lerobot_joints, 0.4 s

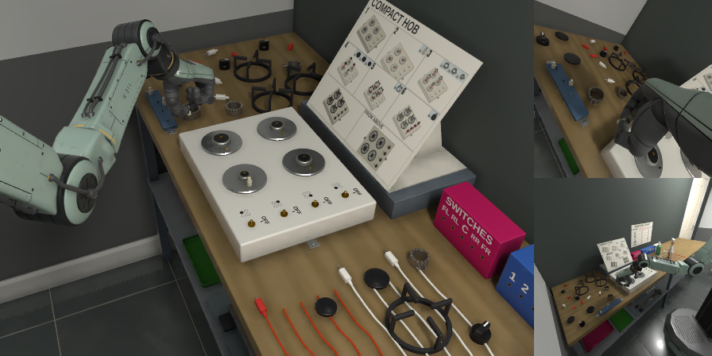R joints -4 28 80 -18 -73 27, 768 0 894, 3 -2 -100, 91 -40 3, 0, tips 22 43 128, 25 66 131, 8 53 78, -13 50 69. Torso joints 677. Base. Camera -176 -423 1559, 74 19 -64, 26 -97 1
{"j1.pos": -3.7, "j2.pos": 28.2, "j3.pos": 79.6, "j4.pos": -17.9, "j5.pos": -73.1, "j6.pos": 27.1, "grip.pos": 0, "thumb_x.pos": 22.1, "thumb_y.pos": 42.7, "thumb_z.pos": 128.5, "index_x.pos": 24.8, "index_y.pos": 65.6, "index_z.pos": 130.6, "middle_x.pos": 8.2, "middle_y.pos": 52.7, "middle_z.pos": 78.4, "ring_x.pos": -13.5, "ring_y.pos": 49.9, "ring_z.pos": 69.4, "t1.pos": 676.7, "forward.pos": 0.0, "left.pos": 0.0, "turn_left.pos": 0.0}

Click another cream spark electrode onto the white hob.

{"j1.pos": 0.7, "j2.pos": 22.0, "j3.pos": 90.6, "j4.pos": -24.1, "j5.pos": -80.1, "j6.pos": 33.4, "grip.pos": 0, "thumb_x.pos": 23.0, "thumb_y.pos": 46.8, "thumb_z.pos": 126.7, "index_x.pos": 25.8, "index_y.pos": 62.3, "index_z.pos": 128.7, "middle_x.pos": 8.2, "middle_y.pos": 52.3, "middle_z.pos": 79.0, "ring_x.pos": -13.4, "ring_y.pos": 49.8, "ring_z.pos": 70.2, "t1.pos": 676.7, "forward.pos": 0.0, "left.pos": 0.0, "turn_left.pos": 0.0}
